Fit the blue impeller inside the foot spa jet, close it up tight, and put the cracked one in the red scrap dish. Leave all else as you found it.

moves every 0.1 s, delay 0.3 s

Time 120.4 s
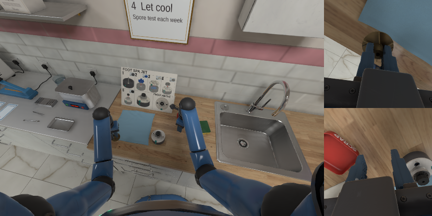C552 R533686353500600503445503417044e548652276 L428694343500600500597500523017e442654267

B500499497
B500496488
B500491475
B499486462
B499482450
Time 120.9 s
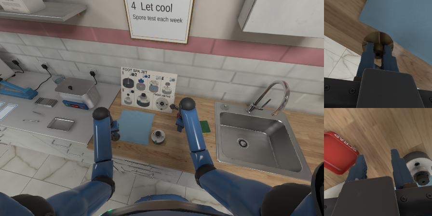C552 R533686353500600503445503417044e549652276 L428694343500600500597500523017e443654267

B499479441
B499477434
B498476429
B498475426
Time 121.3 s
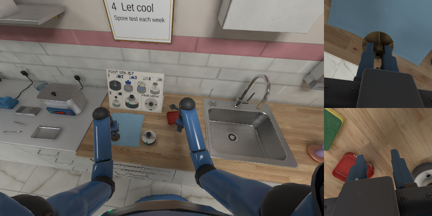C552 R534686353500600503445503417044e549652276 L429694343500600500597500523017e444654266

B498475427
B498476430
B498477435
B499480442
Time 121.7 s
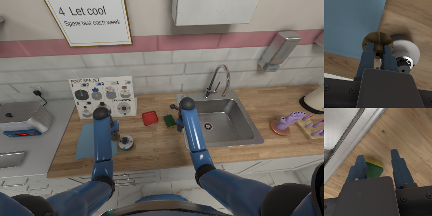C552 R533686352500600503445502417044e548652276 L428694343500600500597500523017e442654266

B499484452
B499488464
B500492477
B500497490
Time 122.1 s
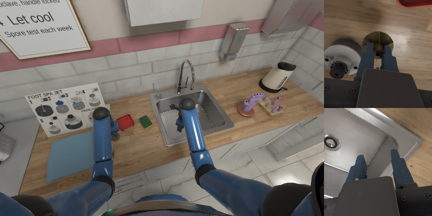C552 R533686353499600503445502417044e547652276 L428694343499600500597500523017e441654266

hold
hold
hold
hold
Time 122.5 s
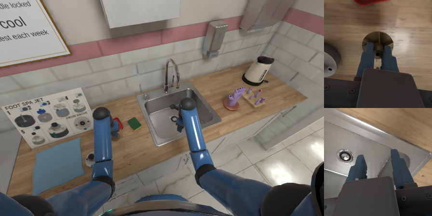C552 R533686353499600503445502417044e547652276 L428693343499600500597500523017e442654267

hold
hold
hold
hold
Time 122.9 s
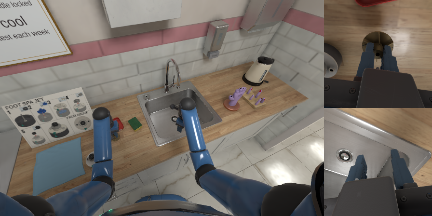C552 R533686353500600503445503417044e549652276 L429694343500600500597500523017e443654267

L498501508
L497502519500501500500
L496504529500502500500
L495505535500502500500
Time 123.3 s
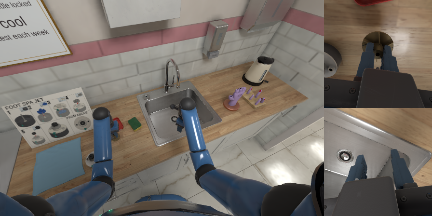C552 R533686353500600503445503417044e548652276 L428694343500600500597500523017e442654267

L495505538500502500500
L495504536501502500500
L495503527501502500500
L497501518
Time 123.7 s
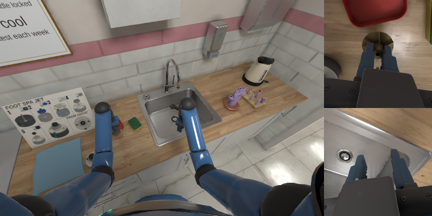C552 R533686353500600503445503417044e548652276 L427696355500600500598500521017e441650277

L499500509500501500500
hold
hold
hold
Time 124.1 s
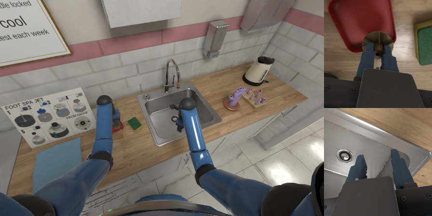C552 R533686353500600503445503417044e548652276 L425697367500600500598500519017e439644288

L491500503500498500500
L483500506500497500500
L481500506500497500500
L483500505501497500500
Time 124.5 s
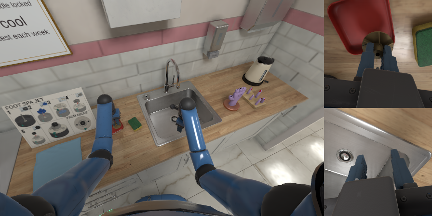C552 R533686353500600503445503417044e548652276 L425697368500600500598500518017e439643289

L490499503
L498499501500499500500
hold
hold
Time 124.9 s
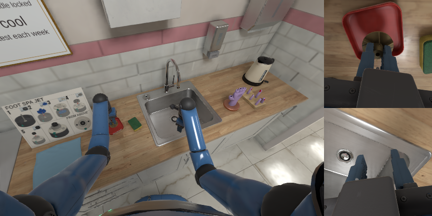C552 R533686353500600503445503417044e548652276 L417698370500600500597500522017e435641292

hold
hold
L499507500
L499515500
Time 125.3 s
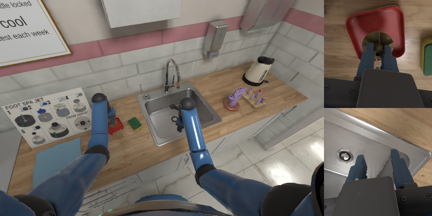C552 R533686353500600503445503417044e548652276 L417697371500600500597500523017e435640293

L499518501
L500517501
L500515500
L500511499
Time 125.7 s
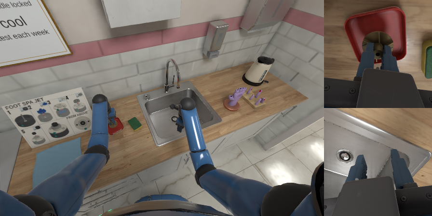C552 R533686353500600503445503417044e548652276 L417701371500600500597500523017e435640293

L500507499
L500503500500500500523
hold
hold
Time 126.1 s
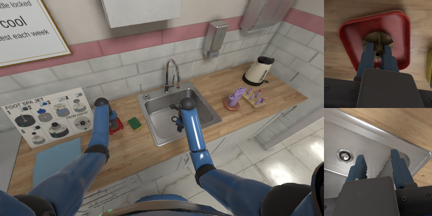C552 R533686353500600503445503417044e548652276 L416708371500600500597500523017e435640293

hold
hold
hold
hold
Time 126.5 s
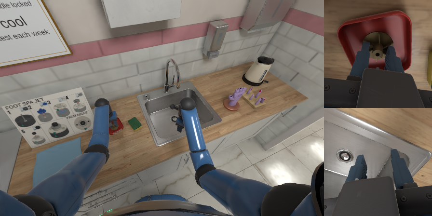C552 R533686353500600503445503417044e548652276 L416708371500600500597500523037e435640294

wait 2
L500488500
L500475499
L501466497
L502463493
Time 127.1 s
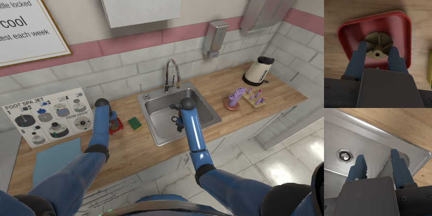C552 R533686353500600503445503417044e548652276 L417708371500600500597500523040e435640294

L505466482
L508473469
L510483459500500501500
L511491456501500501500
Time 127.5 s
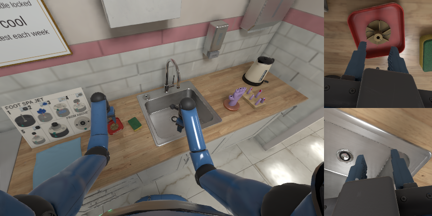C552 R533686353500600503445502417044e548652276 L417693369500600500597500523040e435641292

L509496463503500500500
L506498474503500500500
L503500487
L501501496500500500500
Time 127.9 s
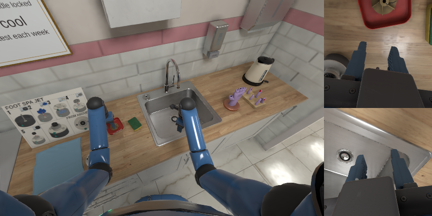C552 R533686353500600503445502417044e548652276 L421686352499600503597500523040e438650278

hold
hold
L500499500
hold
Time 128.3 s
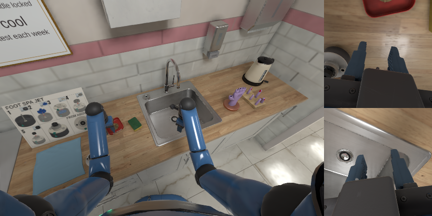C552 R533686353500600503445503417044e548652276 L422686347499600505597500523040e440653271

hold
hold
hold
hold
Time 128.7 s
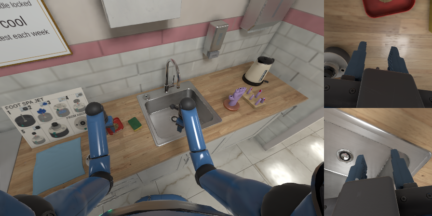C552 R533686353500600503445503417044e548652276 L422686347499600505597500523040e440653271

hold
hold
hold
hold
hold
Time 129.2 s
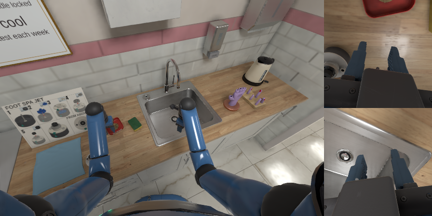C552 R533686353500600503445503417044e548652276 L422686347499600505597500523040e440653270

hold
hold
hold
hold
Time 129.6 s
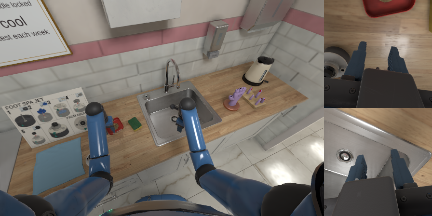C552 R533686353500600503445503417044e548652276 L422686347499600505597500523040e440653271

done
